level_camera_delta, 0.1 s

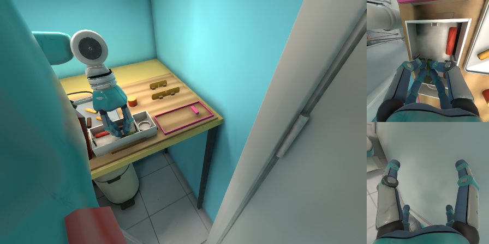R 316 548 -297, 47 66 58, 86 -20 -48, 126, tips 0 -73 123, 72 0 123, 0 72 123, -72 0 123. L -173 333 323, 13 97 -21, -95 18 26, 11, tips 0 14 123, 13 0 123, 0 -11 123, -12 0 123. Base. Head 52 43. Camera 1237, 0 68 73, 100 0 0

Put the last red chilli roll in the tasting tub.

R500500500m500500500 L500492500500500500517t500507500i508500500m500490500r491500500 B500500500 E500499
